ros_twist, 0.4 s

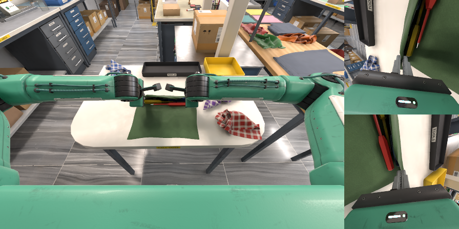R 569 -78 54, 62 1 -79, 79 1 62, 2. L 573 143 54, 63 0 -78, -78 0 -63, 7. Base. Head 0 52. Camera 130 0 483, 61 0 -79, 0 -100 0

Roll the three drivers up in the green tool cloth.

right_twist: {linear: {x: -0.049, y: 0.002, z: -0.014}, angular: {x: -0.02, y: -0.30, z: -0.02}}
right_gripper: {position: 0.000}
left_twist: {linear: {x: -0.043, y: -0.001, z: -0.008}, angular: {x: 0.02, y: -0.28, z: 0.00}}
left_gripper: {position: 0.007}
cmd_vel: {linear: {x: 0.000, y: 0.000}, angular: {z: 0.000}}
head: {pan: 0.00, tilt: 0.00}
